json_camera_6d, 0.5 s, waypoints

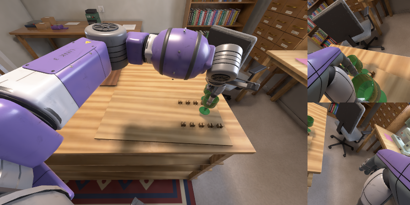R 419 137 100, 0 67 74, 50 -64 58, 96, tips 15 -12 123, 21 106 124, 4 106 125, -13 107 122. L 243 -21 471, 0 67 74, -57 61 -55, 33, tips 15 -14 124, 15 -79 125, 7 -43 69, -10 -40 60. Base. Head 30 48. Camera 456, 0 -67 -74
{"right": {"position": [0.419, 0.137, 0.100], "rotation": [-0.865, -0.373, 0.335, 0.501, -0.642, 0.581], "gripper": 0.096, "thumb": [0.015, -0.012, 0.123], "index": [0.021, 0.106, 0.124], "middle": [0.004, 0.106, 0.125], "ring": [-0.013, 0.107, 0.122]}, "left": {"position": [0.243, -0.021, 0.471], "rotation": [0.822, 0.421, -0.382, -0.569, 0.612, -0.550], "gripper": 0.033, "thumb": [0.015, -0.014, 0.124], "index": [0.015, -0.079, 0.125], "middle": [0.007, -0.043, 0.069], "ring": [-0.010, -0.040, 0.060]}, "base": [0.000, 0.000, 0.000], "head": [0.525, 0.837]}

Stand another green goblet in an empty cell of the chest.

{"right": {"position": [0.418, 0.137, 0.100], "rotation": [-0.865, -0.373, 0.335, 0.501, -0.642, 0.580], "gripper": 0.096, "thumb": [0.015, -0.012, 0.123], "index": [0.021, 0.106, 0.124], "middle": [0.004, 0.106, 0.125], "ring": [-0.013, 0.107, 0.122]}, "left": {"position": [0.207, -0.094, 0.395], "rotation": [0.842, 0.404, -0.358, -0.540, 0.623, -0.565], "gripper": 0.018, "thumb": [0.016, -0.028, 0.122], "index": [0.016, -0.066, 0.123], "middle": [0.007, -0.043, 0.065], "ring": [-0.010, -0.041, 0.056]}, "base": [0.000, 0.000, 0.000], "head": [0.525, 0.837]}
